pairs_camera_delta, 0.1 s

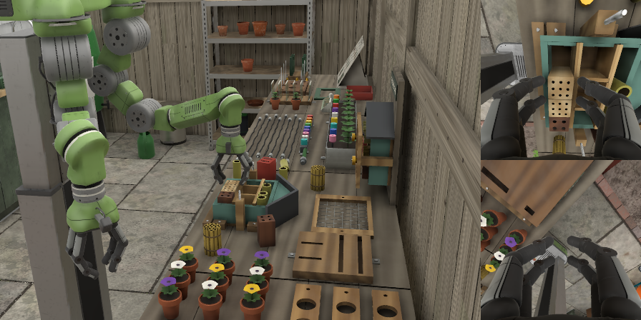R -278 208 1070, 4 93 36, -83 23 -52, 20, tips 19 -18 147, 18 18 147, -18 18 146, -18 -18 147. L -26 59 1737, 3 94 35, 98 4 -18, 49, tips 18 33 146, 18 -33 146, -18 -33 146, -18 34 147. Base. Camera 771, -3 -94 -35

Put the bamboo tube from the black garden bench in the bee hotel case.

R: position x=+0 y=+0 z=+0 grip=+1 thumb thumb_x=+0 thumb_y=+0 thumb_z=+0 index index_x=+0 index_y=+0 index_z=+0 middle middle_x=+0 middle_y=+0 middle_z=+0 ring ring_x=+0 ring_y=-1 ring_z=+0 | L: position x=+7 y=-41 z=+2 rotation rx=+1.5 ry=-0.4 rz=-0.4 grip=+1 thumb thumb_x=+0 thumb_y=+0 thumb_z=+0 index index_x=+0 index_y=-1 index_z=+0 middle middle_x=+0 middle_y=+0 middle_z=+0 ring ring_x=+0 ring_y=-1 ring_z=+0 | base forward=+0 left=+0 turn_left=+0.0
